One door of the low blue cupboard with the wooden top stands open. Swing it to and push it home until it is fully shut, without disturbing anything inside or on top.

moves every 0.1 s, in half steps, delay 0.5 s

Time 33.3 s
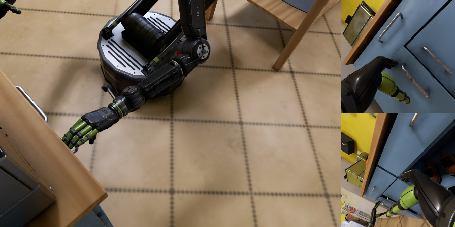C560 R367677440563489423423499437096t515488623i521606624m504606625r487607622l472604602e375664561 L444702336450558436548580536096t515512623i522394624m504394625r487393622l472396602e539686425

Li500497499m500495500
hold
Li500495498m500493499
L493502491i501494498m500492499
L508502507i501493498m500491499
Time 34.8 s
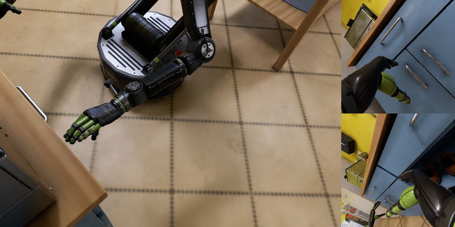C560 R368677440563489423423499437096t515488623i521606624m504606625r487607622l472604602e375664561 L448700342450558435548580535096t515512623i521398625m504392625r487393622l472396602e543685425

hold
hold
R501498503
hold
hold
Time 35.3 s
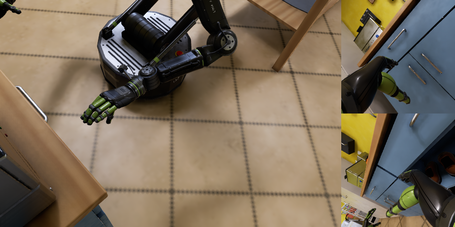C560 R367677440563489423423499437096t515488623i521606624m504606625r487607622l472604602e375664561 L458696355450558435549580535096t515512623i521396625m504393625r487393622l472396602e561677427

L502498501
hold
R500498500
hold
hold
hold
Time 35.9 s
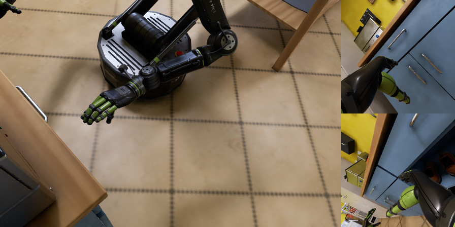C560 R368677440563489423423499437096t515488623i521606624m504606625r487607622l472604602e375664561 L458696355450558435549580534096t515512623i521396625m504393625r487393622l472396602e561676427

hold
hold
hold
hold
hold
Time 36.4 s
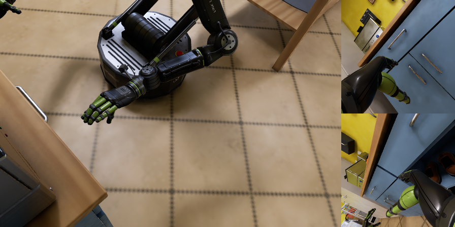C560 R368677440563489423423499437096t515488623i521606624m504606625r487607622l472604602e375664561 L458696355450558435549580534096t515512623i521396625m504393625r487393622l472396602e562676427

done
